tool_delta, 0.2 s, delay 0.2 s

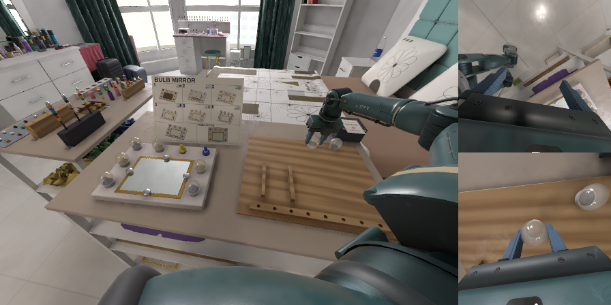R 359 455 577, -1 99 15, 100 2 -4, 46. L -413 246 28, 0 100 1, -50 -1 86, 110. Base. Head -26 42. Camera 1332, 0 67 74, 100 0 0

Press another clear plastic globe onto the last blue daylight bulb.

R498421463500499499488 L500500500500500500500 B500500500
